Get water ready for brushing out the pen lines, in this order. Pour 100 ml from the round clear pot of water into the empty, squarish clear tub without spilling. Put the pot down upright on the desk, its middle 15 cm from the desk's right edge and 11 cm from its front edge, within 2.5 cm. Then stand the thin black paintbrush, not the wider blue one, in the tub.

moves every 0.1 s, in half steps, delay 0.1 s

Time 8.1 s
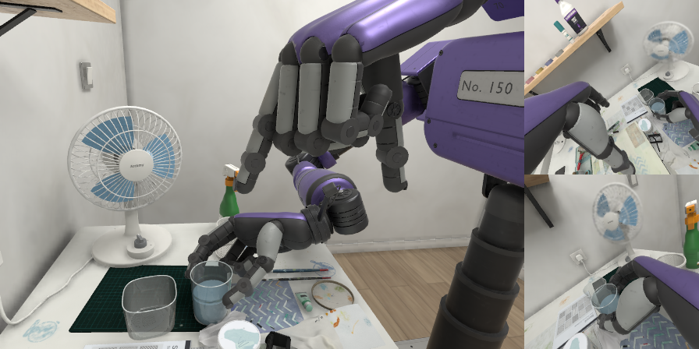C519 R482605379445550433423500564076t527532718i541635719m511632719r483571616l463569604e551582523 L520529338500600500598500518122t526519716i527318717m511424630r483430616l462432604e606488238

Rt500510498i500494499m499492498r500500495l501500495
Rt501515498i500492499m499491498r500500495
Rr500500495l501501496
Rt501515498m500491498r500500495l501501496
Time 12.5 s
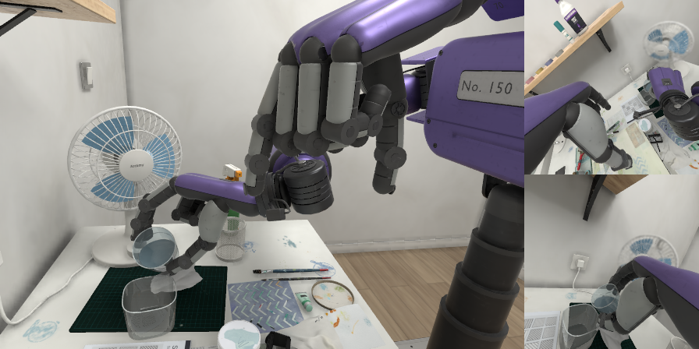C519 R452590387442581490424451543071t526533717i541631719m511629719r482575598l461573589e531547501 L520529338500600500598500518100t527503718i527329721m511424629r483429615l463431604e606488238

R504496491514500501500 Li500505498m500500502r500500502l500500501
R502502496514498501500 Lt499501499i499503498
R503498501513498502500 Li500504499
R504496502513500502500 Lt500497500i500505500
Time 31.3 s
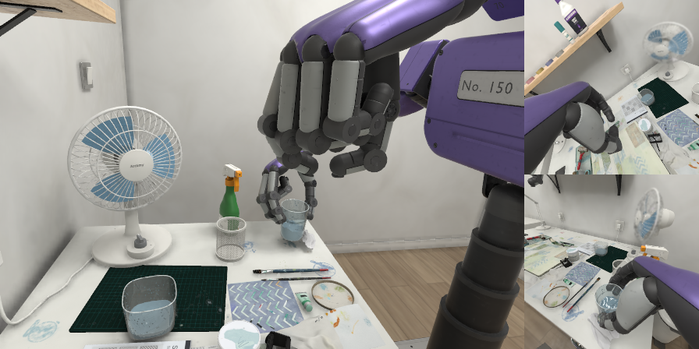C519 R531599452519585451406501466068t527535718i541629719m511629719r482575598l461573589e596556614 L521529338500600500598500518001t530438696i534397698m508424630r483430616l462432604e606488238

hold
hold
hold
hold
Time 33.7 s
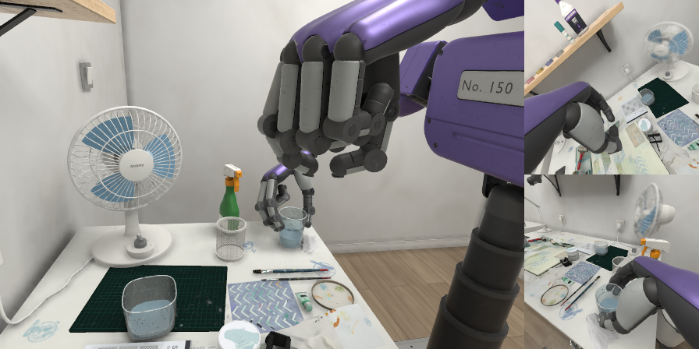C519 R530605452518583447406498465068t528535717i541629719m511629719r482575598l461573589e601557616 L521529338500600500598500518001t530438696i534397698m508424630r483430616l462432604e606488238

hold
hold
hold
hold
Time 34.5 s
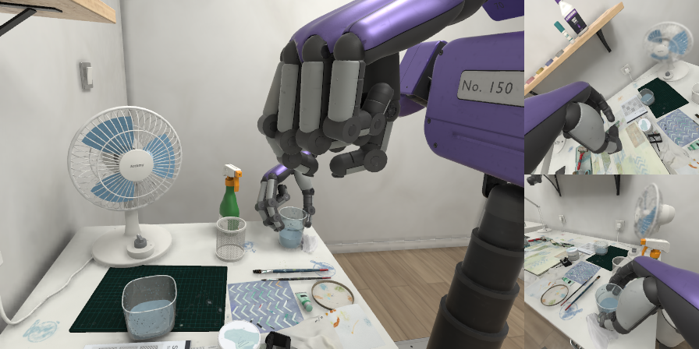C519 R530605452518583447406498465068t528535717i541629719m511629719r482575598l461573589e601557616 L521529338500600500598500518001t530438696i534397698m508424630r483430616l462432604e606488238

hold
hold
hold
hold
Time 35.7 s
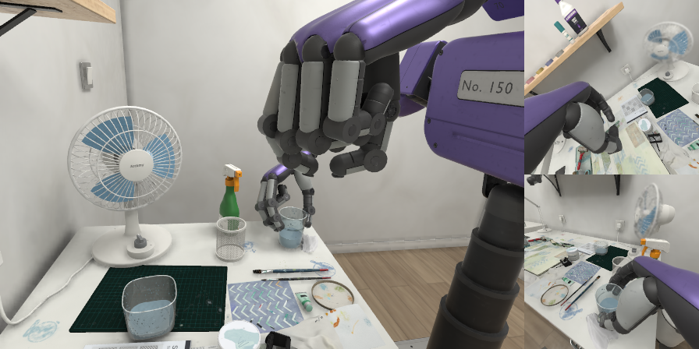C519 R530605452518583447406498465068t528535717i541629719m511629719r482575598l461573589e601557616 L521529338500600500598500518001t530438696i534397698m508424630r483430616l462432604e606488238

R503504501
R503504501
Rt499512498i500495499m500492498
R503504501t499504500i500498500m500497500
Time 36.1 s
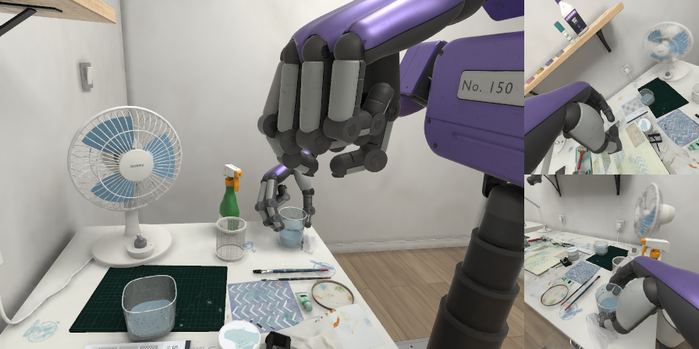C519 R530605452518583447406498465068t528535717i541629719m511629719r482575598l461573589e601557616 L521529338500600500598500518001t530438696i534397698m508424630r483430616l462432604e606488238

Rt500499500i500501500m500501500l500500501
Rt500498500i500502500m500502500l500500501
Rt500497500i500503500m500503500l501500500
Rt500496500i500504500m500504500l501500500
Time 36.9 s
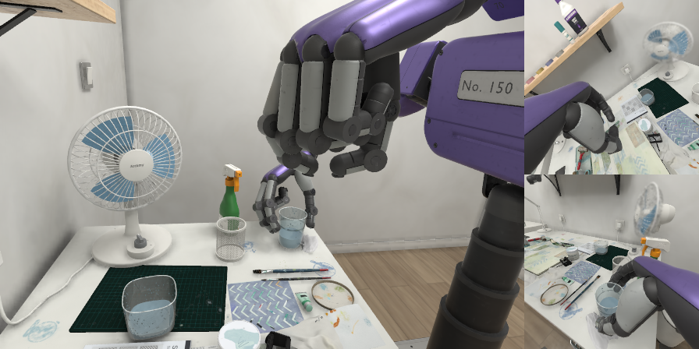C519 R530606452518583447406498465097t527521718i542644719m512644720r482573604l461571594e601557616 L521529338500600500598500518001t530438696i534397698m508424630r483430616l462432604e606488238

Rr500501506l500501505
Rr500500504l501500503
Rl501500503 L502500503
Rr500499502 L504506510500504500500
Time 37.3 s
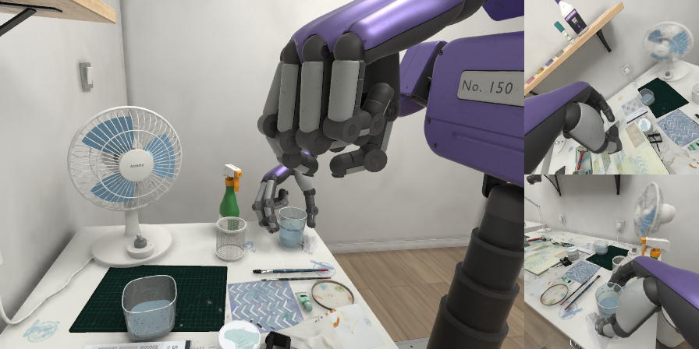C519 R530606452518583447406498465100t526518718i542645719m512645720r483572613l462570601e601557616 L521529338500600500598500518001t530438696i534397698m508424630r483430616l462432604e606488238

Rr500499502l501499502 L506514517500512500500
Rr500499502 L508532533501522502500
L510548548501530502500
L513564563501540502500
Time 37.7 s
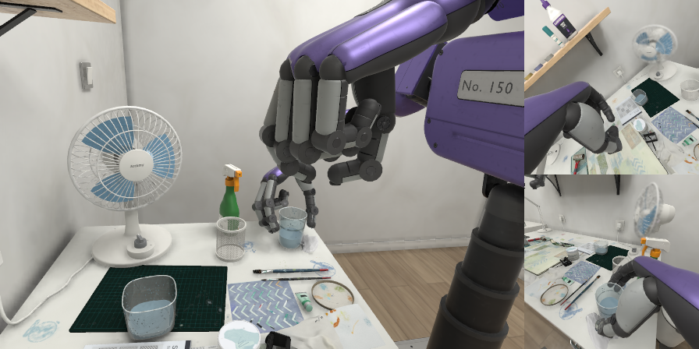C519 R530606452518583447406498465100t526518718i542645719m512645720r483571615l463569604e601557616 L521535344500600499600500506001t530438696i534397698m508424630r483430616l462432604e606491238

L514572573504546502500
R500492504 L516580577504548502500e496564500
R498480508 L516582577504548502500e493560504
R496462517 L515582575507548503500e494564509
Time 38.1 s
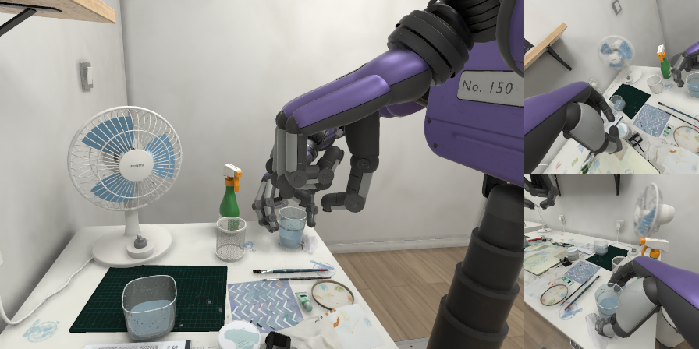C519 R530605453518583447406498465100t526518718i542645719m512645720r483571615l463568604e601556616 L524552359500600498596499470001t530438696i534397698m508424630r483430616l462432604e604501239

R494448525 L514582573507548503500e494568509
R492438533 L514582573507548503500e489570513
R489432540 L515582575508546502500e487568517
R490432548 L514584573508544502500e484566524
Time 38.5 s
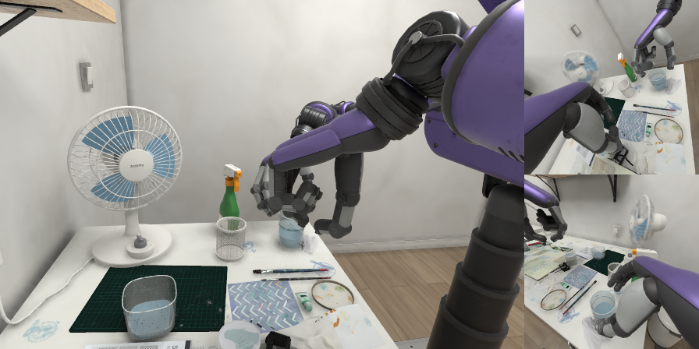C519 R528593459517583447406498465101t526518718i542645719m512645720r483571615l463568604e601547620 L527570376500600499577499437001t530438696i534397698m508424630r483430616l462432604e600512243

R488432554 L514586573507544503500i501500500e480566529
R487432562 L513586572507544503500e478564532
R485432568 L513586572507544503500
R486432569 L513584572507544503500i499500500
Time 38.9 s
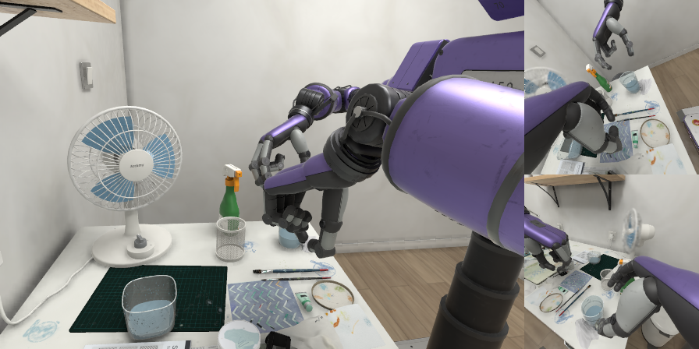C519 R525578471517583447406498465101t526518718i542645719m512645720r483571615l463568604e606527628 L529589392500600500550500413001t530438696i535397698m508424630r483430616l462432604e593522250

R489434570 L514582569507542503500
R489440563 L512574558507534503500
R490452553 L510560548505528504500
R495468538 L506542534505518504500
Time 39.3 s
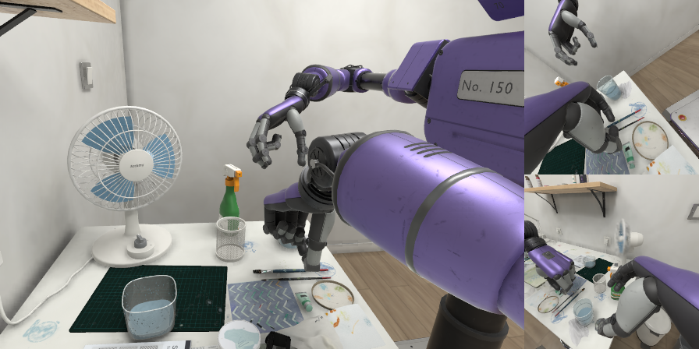C519 R522565484517583447406497465101t526518718i542645719m512645720r483571615l463568604e616501634 L532607406501600501520501402001t530438696i534397698m508424630r483430616l462432604e586533262

R499480524 L504522521505510504500e494522518
R502490511 L504508510504504502500
hold
hold
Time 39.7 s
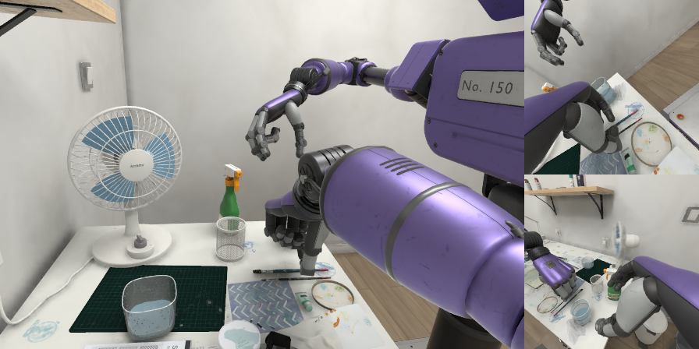C519 R521561488518583447406498465101t526518718i542645719m512645720r483571615l463568604e620492635 L532612410499600503512503401001t530438696i534397698m508424630r483430616l462432604e584537266

hold
R503498505
hold
R504498502498500501500 L502500499
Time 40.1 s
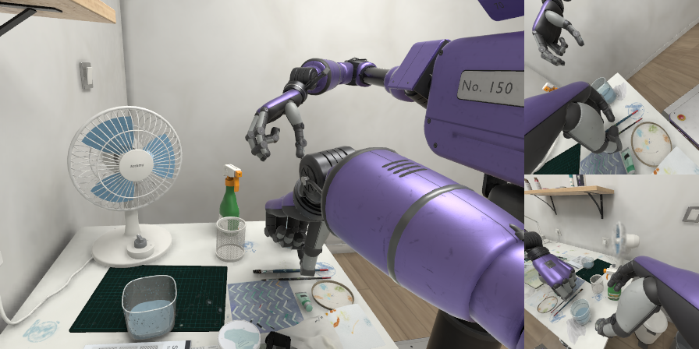C519 R521561488518583447406498465101t526518718i542645719m512645720r483571615l463568604e620493635 L532612410499600504513504401001t530438696i534397698m508424630r483430616l462432604e584537266

hold
hold
hold
hold
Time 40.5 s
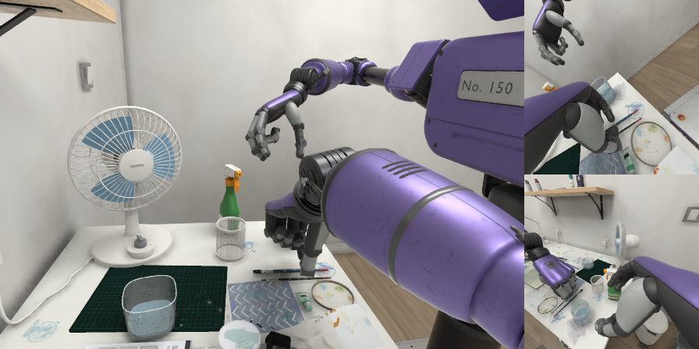C519 R521561488518583447406498465101t526518718i542645719m512645720r483571615l463568604e620492635 L532612410499600504513504401001t530438696i534397698m508424630r483430616l462432604e584538265

hold
hold
hold
hold
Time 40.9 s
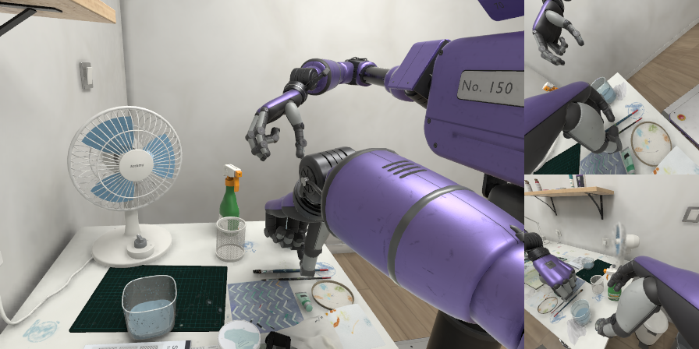C519 R521561488518583447406498465101t526518718i542645719m512645720r483571615l463568604e620492635 L532612410499600504513504401001t530438696i534397698m508424630r483430616l462432604e584537265

hold
hold
hold
hold
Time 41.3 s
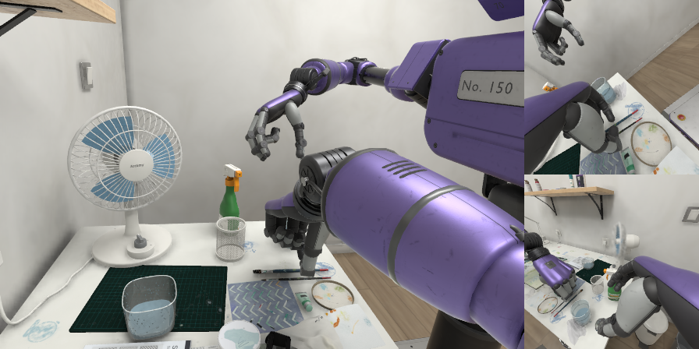C519 R521561488518583447406498465101t526518718i542645719m512645720r483571615l463568604e620492635 L532612410499600504513504401001t530438696i534397698m508424630r483430616l462432604e584537265

hold
hold
hold
L502508499
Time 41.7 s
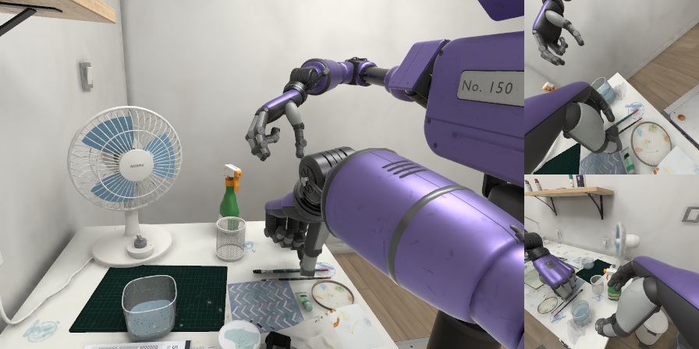C519 R521561488518583447406498465101t526518718i542645719m512645720r483571615l463568604e620492635 L532612410499600504513504401001t530438696i534397698m508424630r483430616l462432604e584537265

L503520498
L506532499
L504538500
L504536500
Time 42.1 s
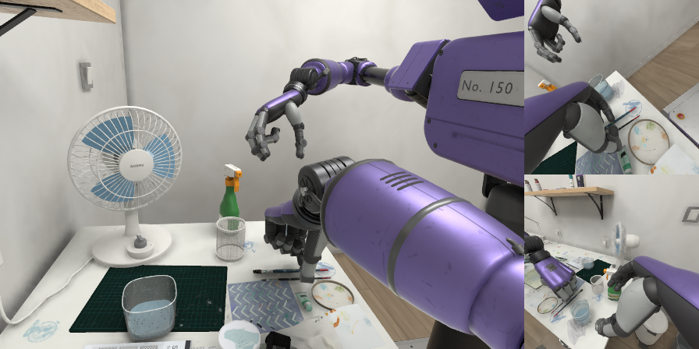C519 R521561488518583447406498465101t526518718i542645719m512645720r483571615l463568604e620492635 L532617410499600503513503401001t530438696i534397698m508424630r483430616l462432604e585540266

L503526498
L502514499
L503506501
Li499499501
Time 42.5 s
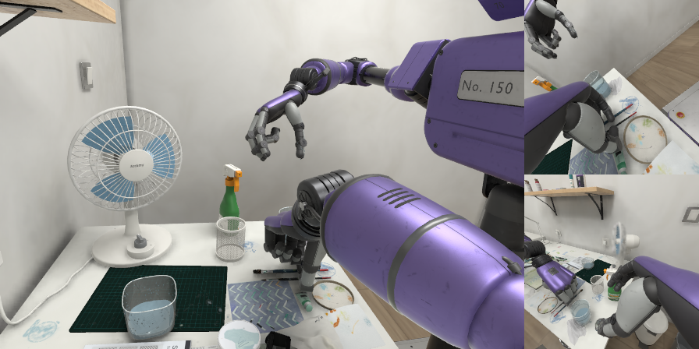C519 R522561488518583447406498465101t526518718i542645719m512645720r483571615l463568604e620492635 L532622410499600504513504401001t530438696i534398697m508424630r483430616l462432604e586543266

R502500503
Li498499502
hold
L502506499i498498502m500499500
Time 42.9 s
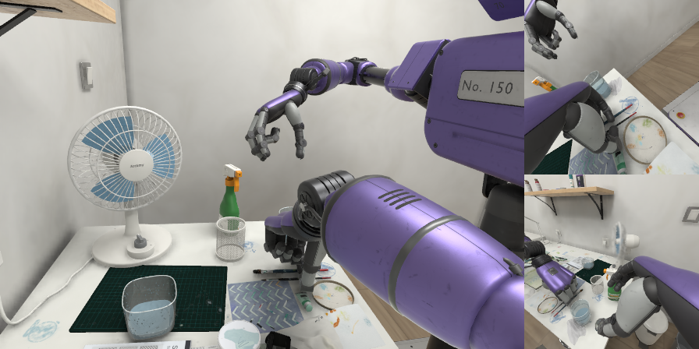C519 R521561488518583447406498465101t526518718i542645719m512645720r483571615l463568604e620492635 L533622410499600504513504401000t530438696i533399697m508425630r483430616l462432604e587543266

Lt499495500i500504501
L501504497t500495500i501504501
Lt500495500i502506500
Lt500496500i502506500
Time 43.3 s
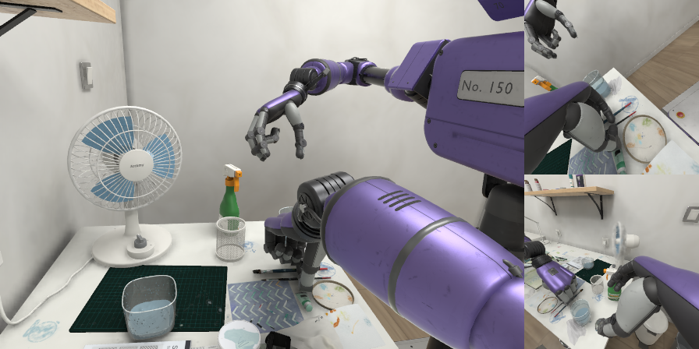C519 R521561488518583447406498465101t526518718i542645719m512645720r483571615l463568604e620492635 L532623409499600504513504401000t529433696i534401699m508424629r483430616l462432604e587544266

Lt500496500i501506500
L501500502t500496499
L503502501t500498499i500502499m500500499r500500499l501500499
Lt501497498i500504497m501500495r500500495l501499496
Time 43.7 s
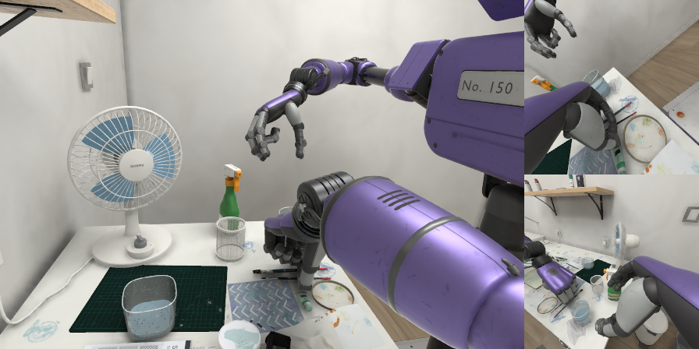C519 R521561488518583447406498465101t526518718i542645719m512645720r483571615l463568604e620492635 L532623409499600504513504401000t529430696i535406699m508424630r483430616l462432604e587544266

L503500501i499504497m501501494l501499495
Lt500496498i499504498m501500494r500500495l501499496
Lm501500494r500499495l501499496
Lm501500495r500499495l501499496
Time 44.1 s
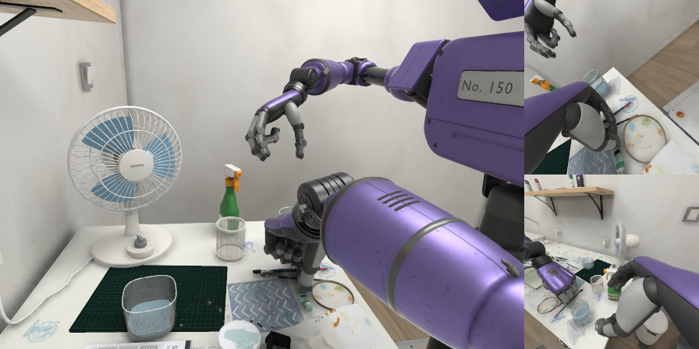C519 R521561488518583447406498465101t526518718i542645719m512645720r483571615l463568604e620492635 L532623409499600504513504401000t529431696i534407698m509424622r483430610l463430599e587544266

L503492501i500504498m501500495r500499495l500499496
L503484501m501500495r499499495l500499496
L503472501i499504498m501499496l500499496
L503462501m501498497r499498497
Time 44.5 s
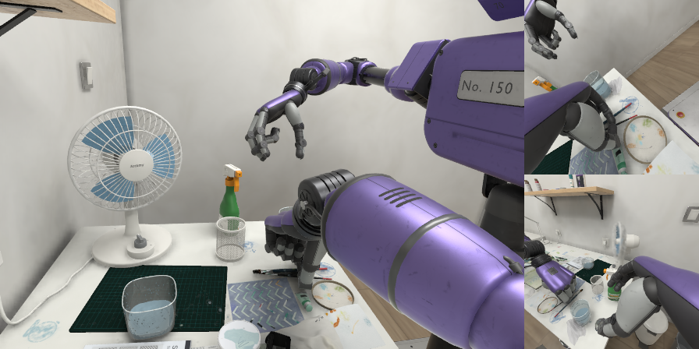C519 R521561488518583447406498465101t526518718i542645719m512645720r483571615l463568604e620492635 L533621409499600504513504401000t528431696i533407699m511424615r483429603l462428593e586543266

L501450502499500498500
L500436500r500498498
L494424494504496495500e490470499
L484416486509490488500
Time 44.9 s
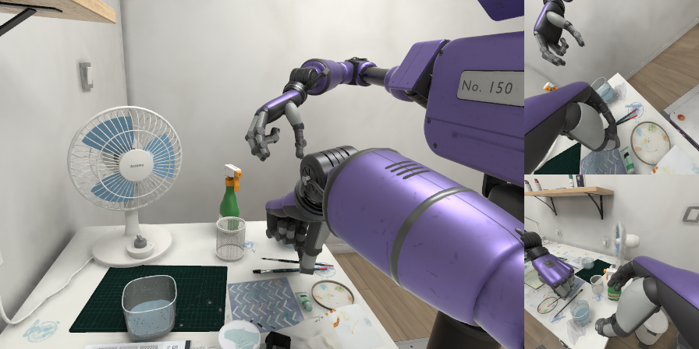C519 R521561488518583447406498465101t526518718i542645719m512645720r483571615l463568604e620492635 L532609409500600504513504401000t528431696i532406699m512422613r482427601l462428591e585538265

L471416476516482481500
L459420467521474473500
L449428459525472468500
L442436458528470469500
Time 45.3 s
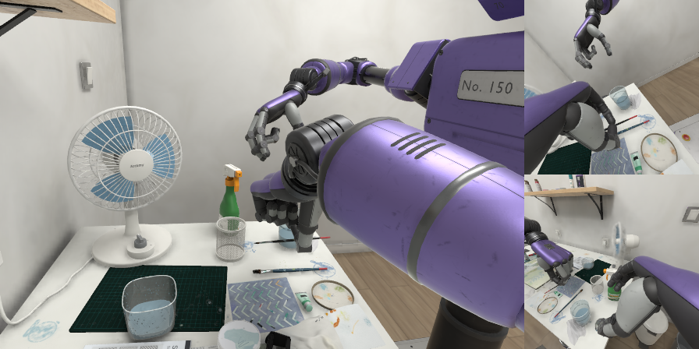C519 R521561488518583447406498465101t526518718i542645719m512645720r483571615l463568604e620492635 L526590405513597518530514406000t528431696i532406699m512422613r483426600l462428591e588534259

L434452458528470469500e516524492
L427466458526470470500
L420476458526468470500
L418486459526468470500
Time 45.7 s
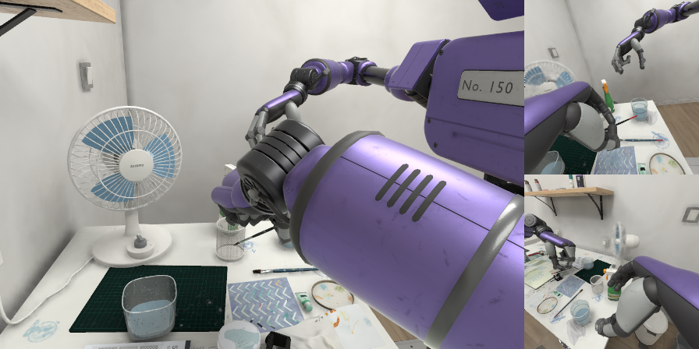C519 R521561488518583447406498465101t526518718i542645719m512645720r483571615l463568604e620492635 L511580397528586542554522419000t528431696i532406699m512422613r483426600l462428591e593537255

L416494458526468470500e496540521
L412500460525468473500e492538526
L409504459525468473500e491540531
L412506460525468473500e489540535
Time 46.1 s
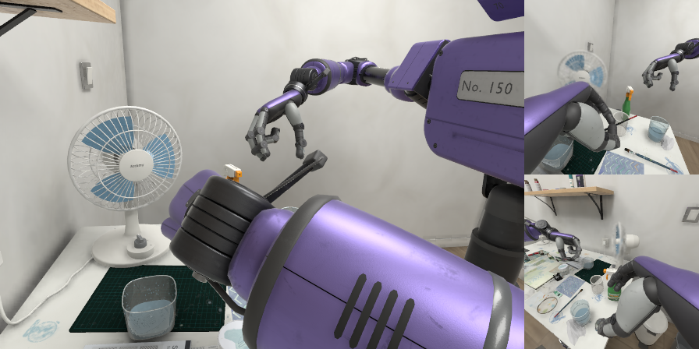C519 R521561488518583447406498465101t526518718i542645719m512645720r483571615l463568604e620492635 L492577389535567565575522438000t528431696i532406699m512422613r483426600l462428591e595545257

L412508460525466473500e487538536
L413510462524466471500
R505498504500500500500 L412508460525466473500
L416508462524466474500
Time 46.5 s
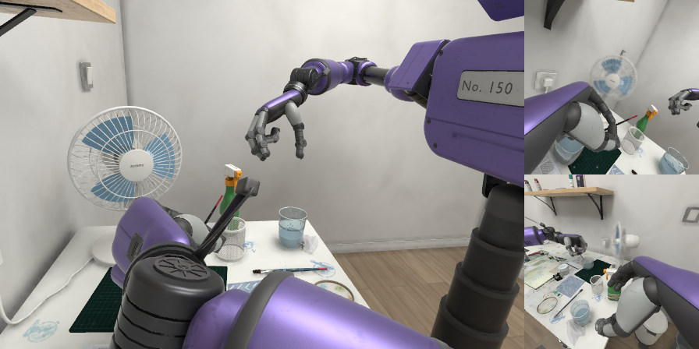C519 R521561488518583447406498465101t526518718i542645719m512645720r483571615l463568604e620492635 L472576382531544584591512460000t528431696i532406699m512422613r483426600l462428591e593552263

R504500502 L424508467522468475500e481520538
L434506472519472477500t500496498i501505497
L451504478513478483500
L471502487508484490500
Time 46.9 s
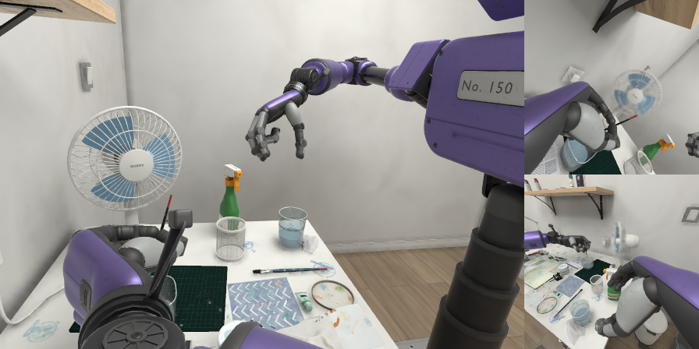C519 R521561488518583447406498465101t526518718i542645719m512645720r483571615l463568604e620492635 L454577375521524595598499478000t528431696i532406699m512422613r483426600l462428591e591556268

L488500496504488495500
L497502499
L502500499
hold
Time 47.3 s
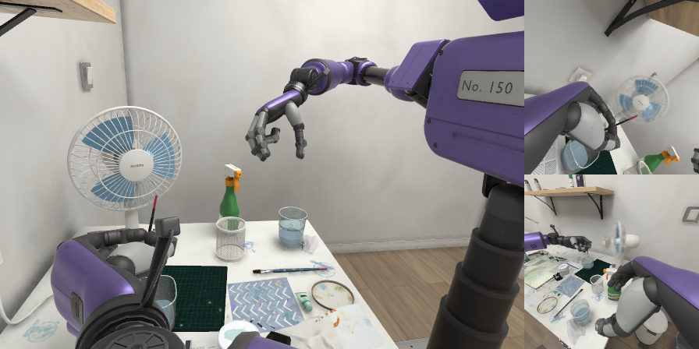C519 R521561488518583447406498465101t526518718i542645719m512645720r483571615l463568604e620492635 L451577374516520597599496484000t528431696i532406699m512422613r483426600l462428591e592557269

hold
hold
hold
hold
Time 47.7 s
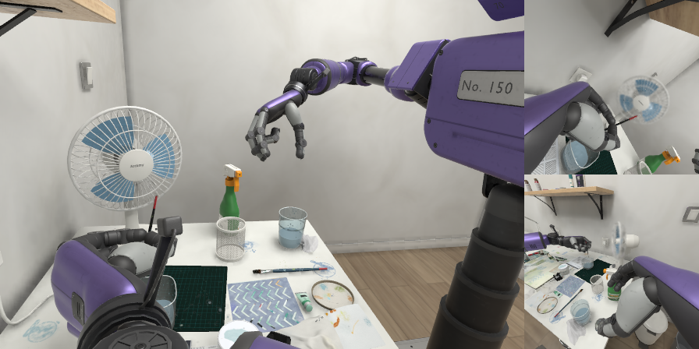C519 R521561488518583447406498465101t526518718i542645719m512645720r483571615l463568604e620492635 L451577374516521597599496485000t528431696i532406699m512422613r483426600l462428591e592557268

hold
hold
hold
hold
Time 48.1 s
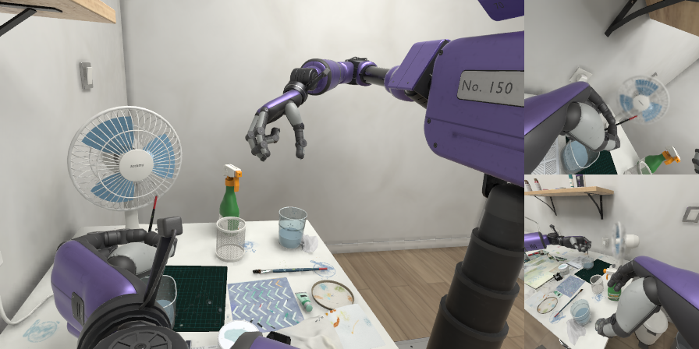C519 R521561488518583447406498465101t526518718i542645719m512645720r483571615l463568604e620492635 L451577374516521597599496485000t528431696i532406699m512422613r483426600l462428591e592557268

hold
hold
hold
hold
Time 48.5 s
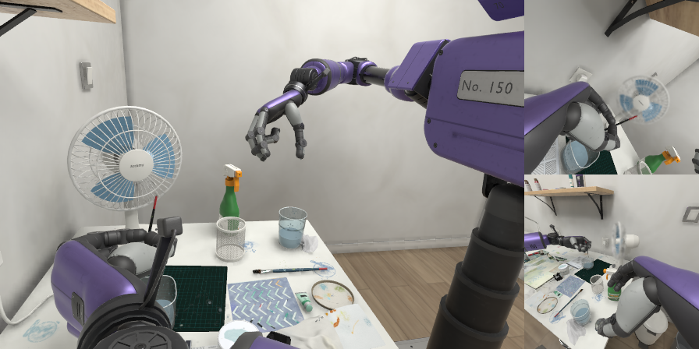C519 R521561488518583447406498465101t526518718i542645719m512645720r483571615l463568604e620492635 L451577374516521597599496485000t528431696i532406699m512422613r483426600l462428591e592557268

L501506497499498498500
L500518493500498496500
L498534485499496491500t500496499r500499501l501500501
L496544482500494488500i500504498m500501501r500500501
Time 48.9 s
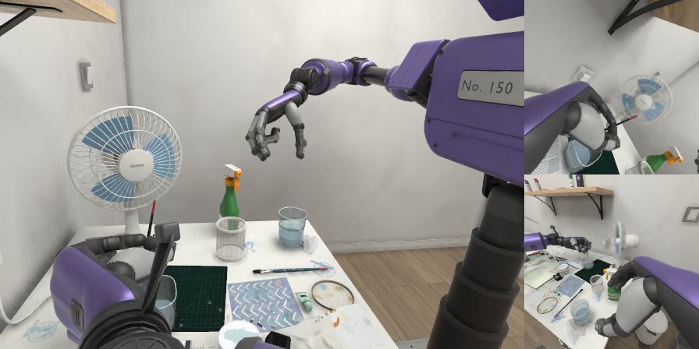C519 R521561488518583447406498465101t526518718i542645719m512645720r483571615l463568604e620492635 L451580373515521597599493486000t528431696i532407699m512422613r483426600l462428591e592558268

L497546483500492488500m500501502r500500501
L496542486501494490500t501497499r500500501l501501501e483508529
L496538486501496494500i501504498m500500502r500500501l501501502
L496532486r499500501
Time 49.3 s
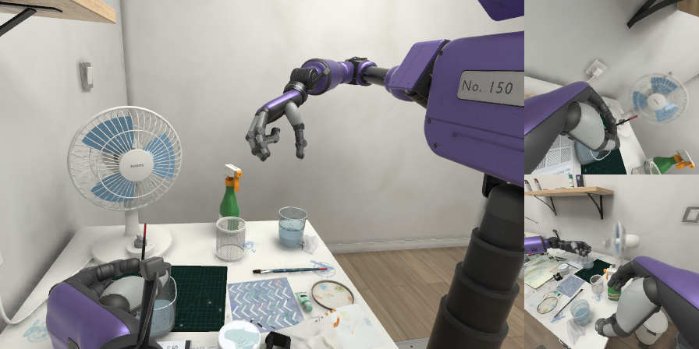C519 R521561488518583447406498465101t526518718i542645719m512645720r483571615l463568604e620492635 L449590369513518597598485490000t528431696i532407699m512423615r483426602l463429593e593560269

L501524486
L500510484
L501500486496500500500
L499496487493500500500m499500501r500500501
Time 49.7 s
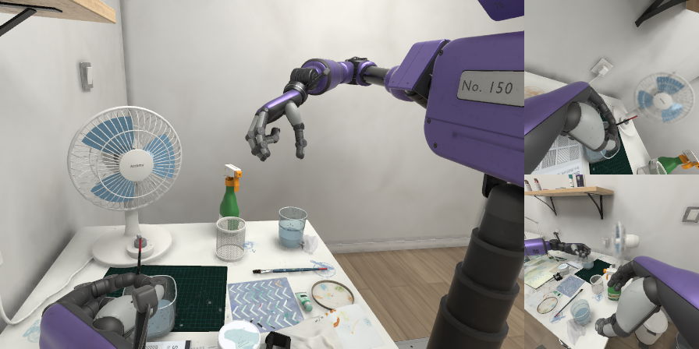C519 R521561488518583447406498465101t526518718i542645719m512645720r483571615l463568604e620492635 L448595366513518598598485490000t528431696i532407699m512423616r482427603l462429594e593562271

L498492485
L500492484493500500500
L501494486493500500500m500500501
L501494486493498500500
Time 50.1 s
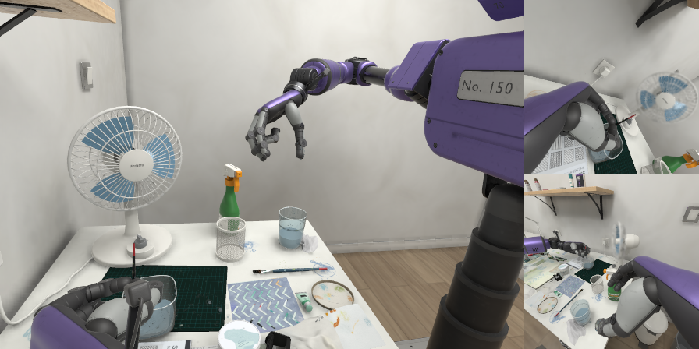C519 R521561488518583447406498465101t526518718i542645719m512645720r483571615l463568604e620492635 L447595363513523597598484491000t528431696i532407699m511423616r482427604l462429594e592559270

L501498490
L499496491502500499500
L501498494507502496500
L501500497510500496500
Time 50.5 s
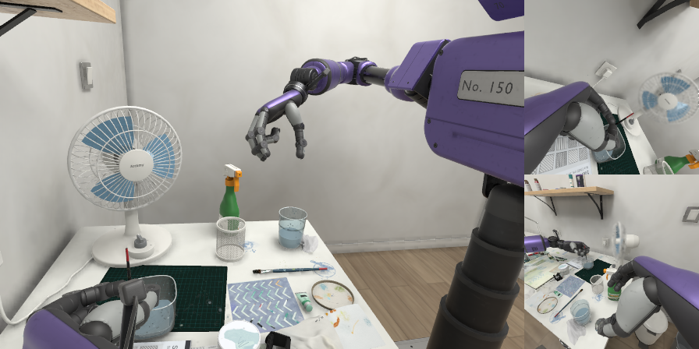C519 R521561488518583447406498465101t526518718i542645719m512645720r483571615l463568604e620492635 L447595360513523596598483491000t528431696i532407699m511423617r482427604l462429594e592558268

L503500501510500496500
L502502499508500498500
L502498499506500499500
hold
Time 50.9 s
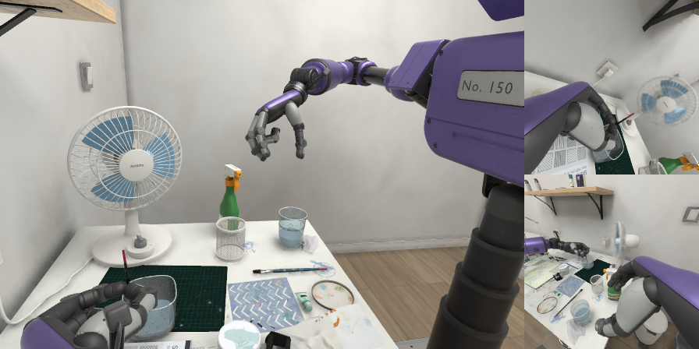C519 R521561488518583447406498465101t526518718i542645719m512645720r483571615l463568604e620492635 L446595360514517598598481490000t528431696i532407699m511423617r482427604l462429594e591560271

hold
hold
hold
hold
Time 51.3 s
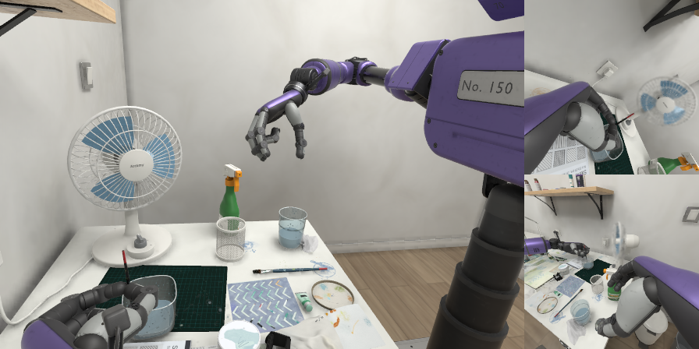C519 R521561488518583447406498465101t526518718i542645719m512645720r483571615l463568604e620492635 L446595360514516598598480490000t528431696i532407699m511423617r482427604l462429594e591560272

hold
hold
hold
hold
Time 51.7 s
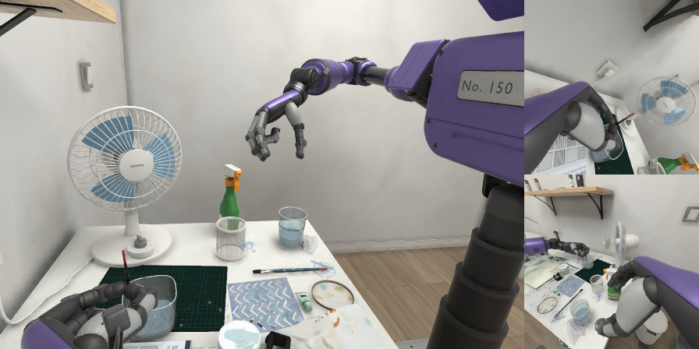C519 R521561488518583447406498465101t526518718i542645719m512645720r483571615l463568604e620492635 L446595360514516598598480490000t528431696i532407699m511423617r482427604l462429594e591560272

hold
hold
hold
hold
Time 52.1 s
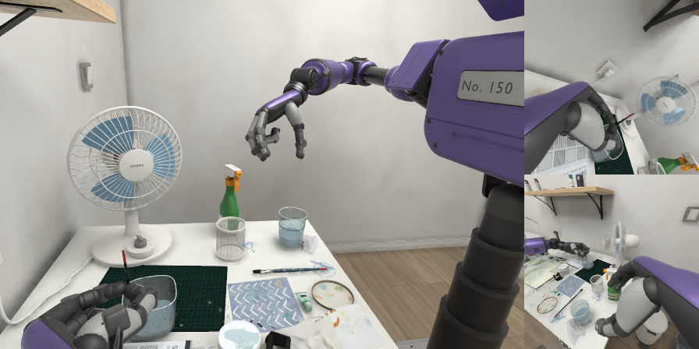C519 R521561488518583447406498465101t526518718i542645719m512645720r483571615l463568604e620492635 L446595360514516598598480490000t528431696i532407698m511423617r482427604l462429594e591560272

hold
L503498498
L502500496502498499500
L501500494506498499500
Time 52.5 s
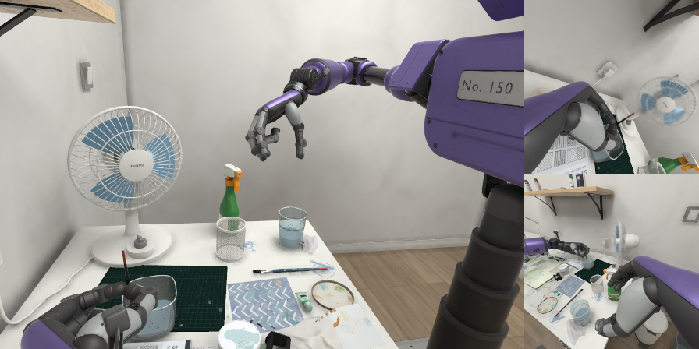C519 R521561488518583447406498465101t526518718i542645719m512645720r483571615l463568604e620492635 L446595360513516598598480490000t528431696i532407698m511423617r482427604l462429594e591560272

L501500494509500499500
L501500497506500499500
L502500496504500500500
hold
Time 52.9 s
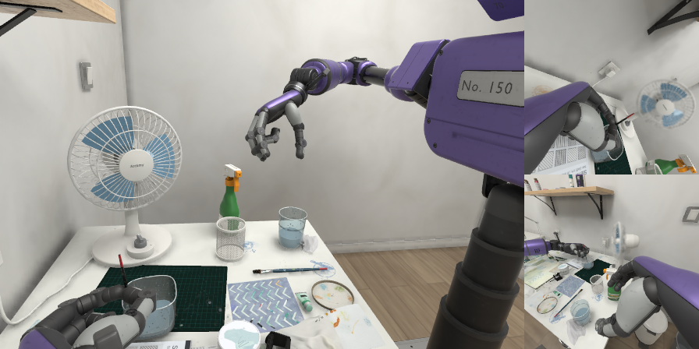C519 R521561488518583447406498465101t526518718i542645719m512645720r483571615l463568604e620492635 L446595359513511599597480489000t528431696i532407698m511423617r482427604l462429594e591562274

hold
hold
hold
hold
